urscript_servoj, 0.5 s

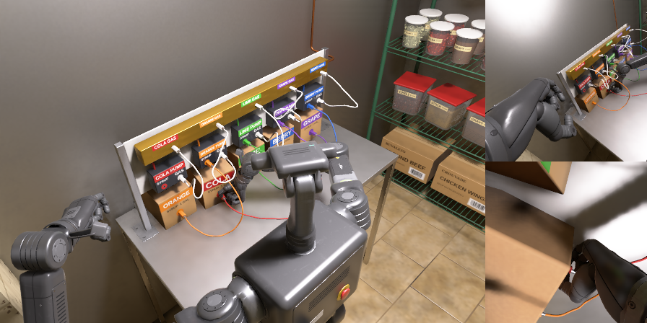R joints 73 47 -84 93 81 -56 156, 550 -144 45, 40 80 -44, -7 -45 -89, 2, tips 17 35 106, 18 59 108, 7 45 63, -11 43 56, -22 41 51. L joints 70 80 -11 111 117 -83 15, 336 306 455, 19 -42 -89, -80 46 -39, 18, tips 17 -24 106, 17 -70 108, 6 -44 74, -10 -40 66, -21 -39 60. Torso joints 309. Base. Camera -333 405 1103, 61 -47 -64, -65 -76 -6
servoj([1.2754, 0.8239, -1.4698, 1.6246, 1.4128, -0.9711, 2.7176]) # right
rq_move(249) # right
set_thumb([0.017, 0.035, 0.106]) # right
set_index([0.018, 0.059, 0.108]) # right
set_middle([0.007, 0.045, 0.063]) # right
set_ring([-0.011, 0.043, 0.056]) # right
set_little([-0.022, 0.041, 0.051]) # right
servoj([1.2190, 1.3896, -0.1845, 1.9377, 2.0416, -1.4468, 0.2633]) # left
rq_move(207) # left
set_thumb([0.017, -0.024, 0.106]) # left
set_index([0.017, -0.070, 0.108]) # left
set_middle([0.006, -0.044, 0.074]) # left
set_ring([-0.010, -0.040, 0.066]) # left
set_little([-0.021, -0.039, 0.060]) # left
set_torso([0.309])
set_base([0.000, 0.000, 0.0000])

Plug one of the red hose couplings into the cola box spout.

servoj([1.2745, 0.8541, -1.4664, 1.6598, 1.4114, -0.9748, 2.7240]) # right
rq_move(227) # right
set_thumb([0.017, 0.027, 0.106]) # right
set_index([0.018, 0.066, 0.108]) # right
set_middle([0.007, 0.045, 0.065]) # right
set_ring([-0.011, 0.042, 0.057]) # right
set_little([-0.022, 0.042, 0.051]) # right
servoj([1.4677, 1.1796, -0.4098, 2.1025, 1.9339, -1.6115, 0.7965]) # left
set_thumb([0.017, -0.024, 0.107]) # left
set_index([0.016, -0.070, 0.108]) # left
set_base([0.000, 0.000, 0.0002])
